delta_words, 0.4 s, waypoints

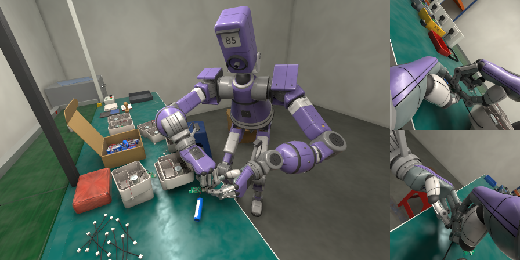R 3 425 445, 7 99 -11, 63 -13 -76, 0, tips 16 39 106, 19 54 108, 7 45 63, -10 43 56. L 12 421 454, -99 10 13, 13 -7 99, 9, tips 12 -43 123, 15 -78 126, 3 -56 124, -10 -40 66. Camera 479, -4 45 89, 100 9 0

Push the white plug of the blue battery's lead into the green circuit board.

R down 9 away 1 tipaway 1 open 1t505521486i505479485m500500500r500500500 L left 1 up 5 away 1 tipleft 1 close 9t501496499i500505499m502503498r500500499
